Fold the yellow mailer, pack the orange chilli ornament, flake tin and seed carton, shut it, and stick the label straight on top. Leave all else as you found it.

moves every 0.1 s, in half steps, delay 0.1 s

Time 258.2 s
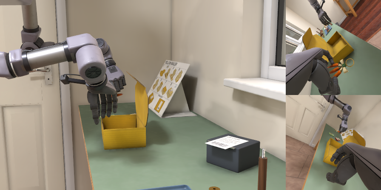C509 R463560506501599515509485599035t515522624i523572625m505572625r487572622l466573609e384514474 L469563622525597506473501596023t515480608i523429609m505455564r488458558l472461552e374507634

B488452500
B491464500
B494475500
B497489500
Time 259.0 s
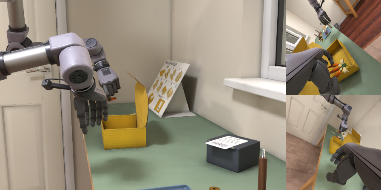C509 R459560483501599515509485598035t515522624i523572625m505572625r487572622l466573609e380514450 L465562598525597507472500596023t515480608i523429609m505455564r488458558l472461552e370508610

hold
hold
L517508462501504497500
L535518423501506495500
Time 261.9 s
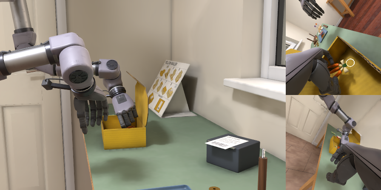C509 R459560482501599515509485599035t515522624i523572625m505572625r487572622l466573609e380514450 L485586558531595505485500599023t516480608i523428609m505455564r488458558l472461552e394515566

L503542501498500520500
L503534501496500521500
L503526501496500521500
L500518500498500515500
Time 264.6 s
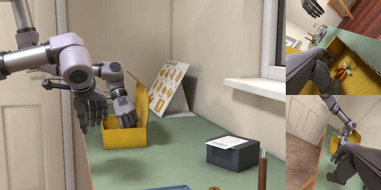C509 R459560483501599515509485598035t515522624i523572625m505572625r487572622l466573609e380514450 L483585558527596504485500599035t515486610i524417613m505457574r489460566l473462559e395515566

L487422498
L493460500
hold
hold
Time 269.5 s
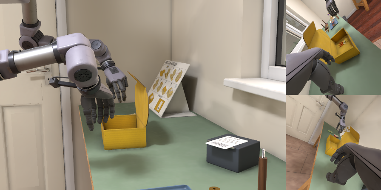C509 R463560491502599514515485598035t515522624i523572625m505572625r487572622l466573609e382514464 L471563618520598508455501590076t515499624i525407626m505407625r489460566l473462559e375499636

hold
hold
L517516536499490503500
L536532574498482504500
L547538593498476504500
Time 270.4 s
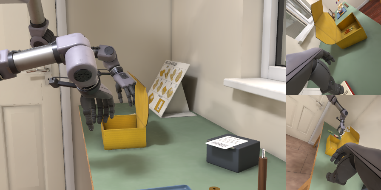C509 R463560491502599515515485598035t515522624i523572625m505572625r487572622l466573609e382514463 L481572639514599509439501579076t515499624i525407626m505407625r489460566l473462559e387498639

L542536585499478505500
L527524556499486503500
hold
hold
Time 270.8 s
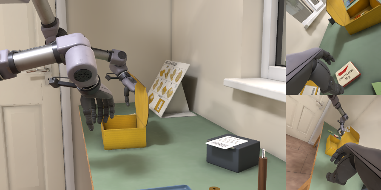C509 R463560491502599515515485598035t515522624i523572625m505572625r487572622l466573609e382514464 L489579656510599509428501570076t515499624i525407626m505407625r489460566l473462559e403498639

hold
hold
hold
L488522488500498500500
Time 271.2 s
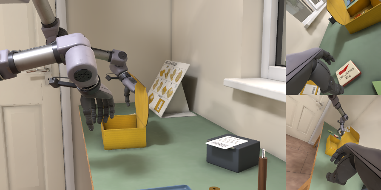C509 R463560491502599515515485598035t515522624i523572625m505572625r487572622l466573609e382514463 L489579656510599510428500569076t515499624i525407626m505407625r489460566l473462559e403498639

L479542480
L478548478500498500500
L488542488
L495538496
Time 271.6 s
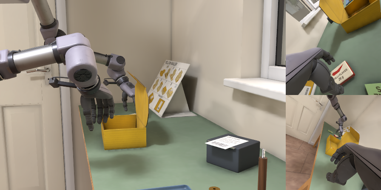C509 R463560491502599514515485598035t515522624i523572625m505572625r487572622l466573609e382514464 L486586653510599510427500569076t515499624i525407626m505407625r489460566l473462559e402501636

L499534498
L502520499
hold
hold
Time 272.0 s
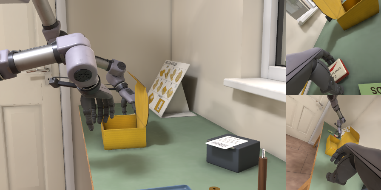C509 R463560491502599515515485598035t515522624i523572625m505572625r487572622l466573609e382514464 L485593653510599510427500569076t515499624i525407626m505407625r489460566l473462559e406502633

Lt500498500m500502500
Lt500495500i500503500m500505500
Lt500495500
Lt500495500m500505500
Lt500495500i500503500m500505500
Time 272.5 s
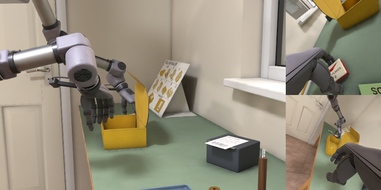C509 R463560491502599515515485598035t515522624i523572625m505572625r487572622l466573609e382514464 L486593653510599510427500569070t515495624i524409626m505411625r489460566l473462559e406502633

Lt500495500i500503500m500505500
Lt500495500i500503500m500505500
Lt500496500i500503500m500505500
Lt500496500i500503500m500505500
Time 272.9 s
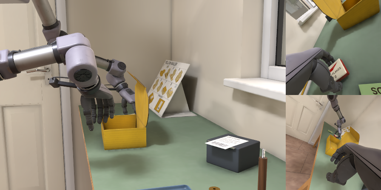C509 R463560491502599515515485598035t515522624i523572625m505572625r487572622l466573609e382514463 L486593653510599510427500568060t515490624i524412626m505417625r489460566l473462559e406502633

Lt500496500i500503500m500505500
Lt500501500i500504500m500499500
Lm500499500
Li500504500
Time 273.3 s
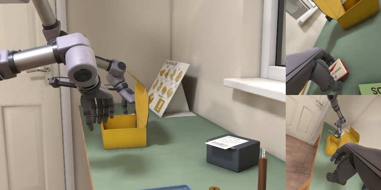C509 R463560491502599515515485598035t515522624i523572625m505572625r487572622l466573609e382514463 L486593653510599510427500568055t515488624i524416626m505419626r489460566l473462559e406502633

Li500504500
Li500504500
Li500505500
Li500505500
Li500505500
Lt500496500i500501500m500502500r500500499
Lt500490499i500502499m500504499r500500498l500500498
Lt501486499i500504499m500506499r500500497
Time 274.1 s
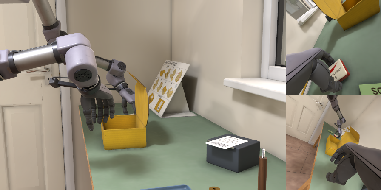C509 R463560491502599515515485598035t515522624i523572625m505572625r487572622l466573609e382514464 L486592653510599510427500568054t515490624i523422626m505419626r489460566l473462559e406502633

Lt501488499i500506499r500500497l500500497
L500500500t501488499i499508499m500506499r500500497
Lr500500497l500500498
Lr500500497l500500498
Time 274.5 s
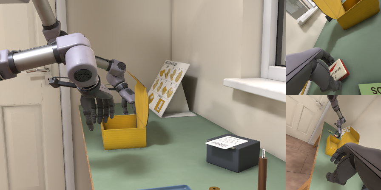C509 R463560491502599515515485598035t515522624i523572625m505572625r487572622l466573609e382514464 L486593653510599510427500568051t515487624i523421625m505421625r489460562l473462556e406502633

Lr500500497l500500498
hold
Lr500499497l500499498
hold
hold
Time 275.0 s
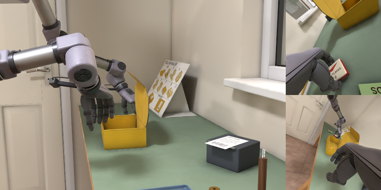C509 R463560491502599515515485598035t515522624i523572625m505572625r487572622l466573609e382514463 L486593653510599510427500568051t515487624i523422625m505421625r489460558l473462554e406502633

L500498500r500499499l500499498
L501488502
L501476502
L501462502r500499499l500499499
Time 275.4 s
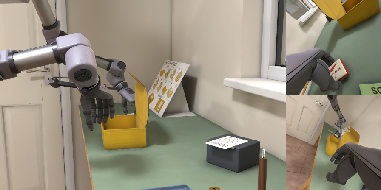C509 R463560491502599515515485598035t515522624i523572625m505572625r487572622l466573609e382514463 L486591653510599510427500568051t515487624i523422625m505421625r488458557l472461551e405502633

L500450500
L500438500
L500426500
L498422501
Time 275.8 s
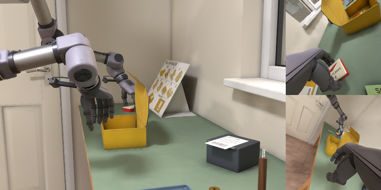C509 R463560491502599515515485598035t515522624i523572625m505572625r487572622l466573609e382514463 L486580653510599510427500568051t515487624i523422625m505421625r488457556l472460551e398500637

L500424500
L500452500
hold
hold
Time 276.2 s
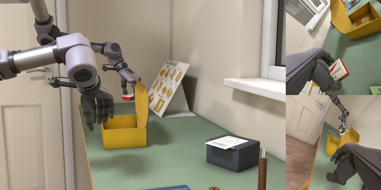C509 R463560491502599515515485598035t515522624i523572625m505572625r487572622l466573609e382514463 L486567653510599510427500568051t515487624i523422625m505421625r488457556l472460551e392494645

hold
L467498473500508500500
L440498443500516500500
L440500417500524500500
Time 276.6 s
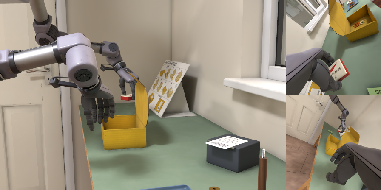C509 R463560491502599515515485598035t515522624i523572625m505572625r487572622l466573609e382514463 L482567649510599510430500571051t515487624i523422625m505421625r488457556l472460551e389493646

L466500401500526500500
L482498389500528500500
L484498388498528501500
L484498393498528501500
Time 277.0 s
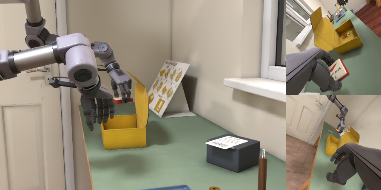C509 R463560491502599514515485598035t515522624i523572625m505572625r487572622l466573609e382514464 L474567629512599508444500583051t515487624i523422625m505421625r488457556l472460551e380496641

L488498391500528500500
L489500390500528500500
L495500391498528501500
L505498392498526501500
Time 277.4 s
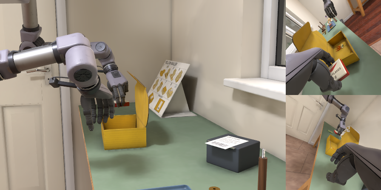C509 R463560491502599514515485598035t515522624i523572625m505572625r487572622l466573609e382514464 L471567606513599506462500592051t515487624i523422625m505421625r488457556l472460551e379507624

L511498391498526501500
L515500390500526500500
L517500396500524500500
L513500432500516500500
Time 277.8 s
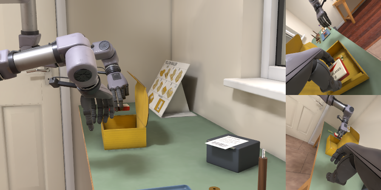C509 R463560491502599515515485598035t515522624i523572625m505572625r487572622l466573609e382514464 L474567583514599503480500598051t515487624i523422625m505421625r488457556l472460551e385515600

hold
L499500503
hold
hold
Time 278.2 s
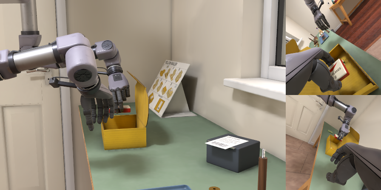C509 R463560491502599515515485598035t515522624i523572625m505572625r487572622l466573609e382514464 L475567578514599502484500599051t515487624i523422625m505421625r488457556l472460551e389516590

hold
hold
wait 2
L500532500
L502564499
